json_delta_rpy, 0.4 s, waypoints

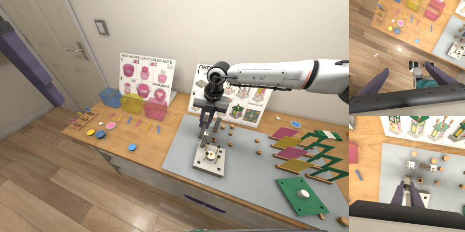R 507 -160 111, 0 0 -100, -37 -93 0, 20. L 331 290 403, 0 0 -100, 18 -98 0, 128. Base. Camera 151 -3 542, 70 -3 -72, -4 -100 0

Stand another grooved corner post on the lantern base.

{"right": {"position": {"x": -0.4, "y": -0.5, "z": 16.5}, "rotation": {"roll": -0.3, "pitch": -0.3, "yaw": -0.5}, "grip": 0.10}, "left": {"position": {"x": 0.0, "y": -0.1, "z": 0.1}, "rotation": {"roll": 0.0, "pitch": 0.0, "yaw": -0.5}}}
